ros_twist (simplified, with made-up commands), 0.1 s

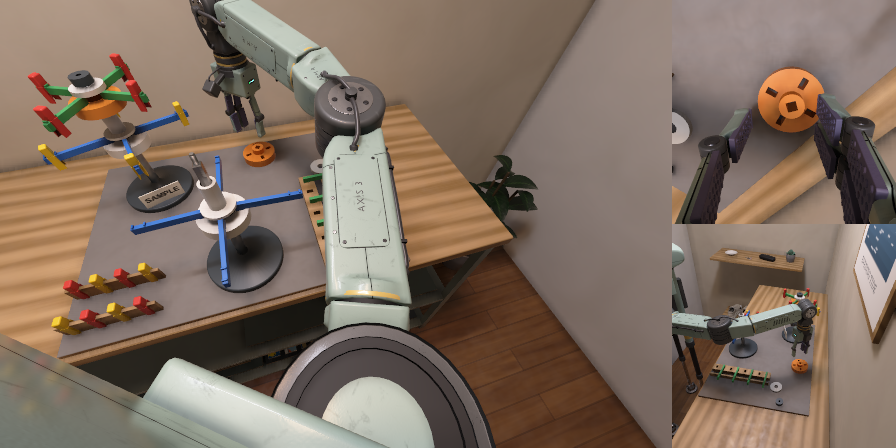R 734 428 124, -1 -1 -100, 18 98 -1, 54. Base. Camera 225 24 539, 56 19 -81, 33 -95 0

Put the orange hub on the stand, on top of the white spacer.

twist: {linear: {x: 0.018, y: 0.011, z: -0.085}, angular: {x: 0.00, y: 0.00, z: 0.00}}
gripper: {position: 0.054}
cmd_vel: {linear: {x: 0.000, y: 0.000}, angular: {z: 0.00}}
